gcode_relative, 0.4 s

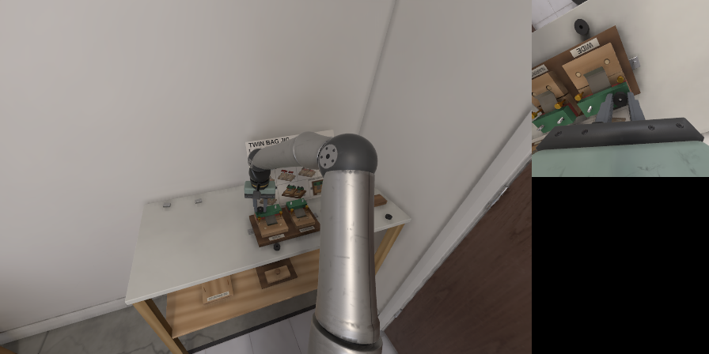R 597 -43 79, 0 0 -100, 31 95 0, 25. Base. Camera 15 123 677, 77 -25 -59, -31 -95 0

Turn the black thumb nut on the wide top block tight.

G91 G1 X0.2 Y0.7 Z0.0 A0.6 B0.1 C-49.6 S19.8
